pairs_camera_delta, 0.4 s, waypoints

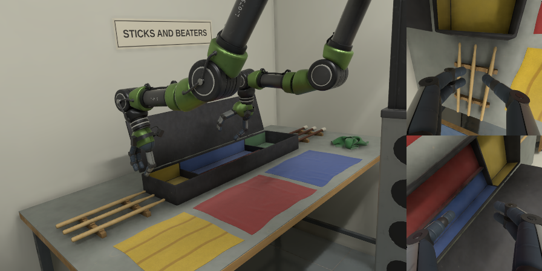R 106 -14 1376, -55 82 19, -82 -47 -34, 70, tips 0 -44 145, 12 43 146, -12 43 146. L -202 112 1081, -9 89 45, 69 38 -61, 28, tips 0 23 145, 12 -22 146, -12 -22 146. Base. Camera 1295, -8 -97 -24

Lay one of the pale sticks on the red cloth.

R: position x=+26 y=-6 z=-45 rotation rx=+9.4 ry=-27.2 rz=-5.3 grip=+1 thumb thumb_x=+0 thumb_y=+0 thumb_z=+0 index index_x=+0 index_y=+0 index_z=+0 middle middle_x=+0 middle_y=+0 middle_z=+0 | L: position x=-20 y=+6 z=-32 rotation rx=+4.6 ry=-1.6 rz=+4.3 grip=+1 thumb thumb_x=+0 thumb_y=+1 thumb_z=+0 index index_x=+0 index_y=-1 index_z=+0 middle middle_x=+0 middle_y=-1 middle_z=+0 | base forward=+0 left=+0 turn_left=+0.0
